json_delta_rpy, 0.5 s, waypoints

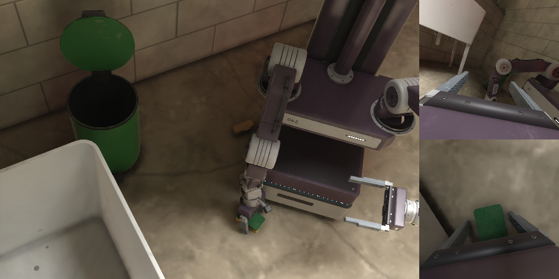R 310 -130 15, 7 21 -98, 94 -35 -1, 101. L 400 89 512, 5 -100 -7, -98 -6 20, 110. Camera 1097 -244 1668, -55 -7 -83, -27 96 9

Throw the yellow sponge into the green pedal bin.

{"right": {"position": {"x": 0.8, "y": 0.4, "z": 0.0}, "rotation": {"roll": 0.2, "pitch": -0.4, "yaw": 0.0}, "grip": 0.51}, "left": {"position": {"x": 0.0, "y": -0.1, "z": -0.2}}}
